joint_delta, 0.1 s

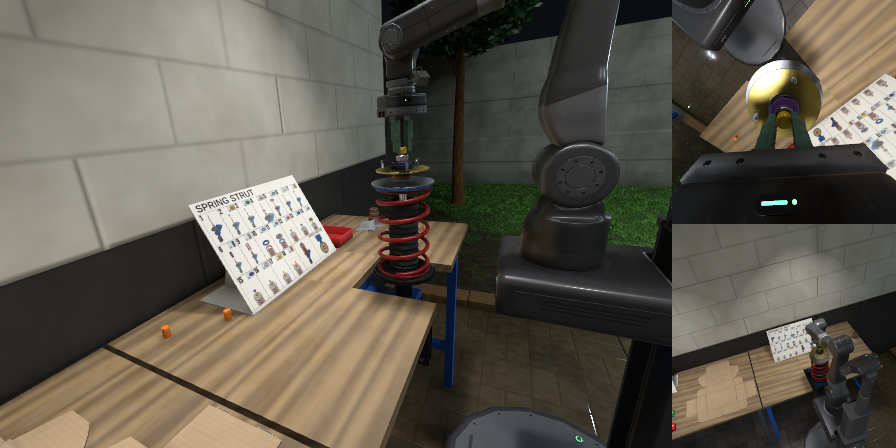R joints -6 8 99 0 73 45, 403 -32 354, 0 0 -100, 63 78 0, 22. Torso joints 518. Base. Camera 165 751 418, 47 -83 -30, -88 -47 -8

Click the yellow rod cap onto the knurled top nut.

R500500497500504500516 B500500500
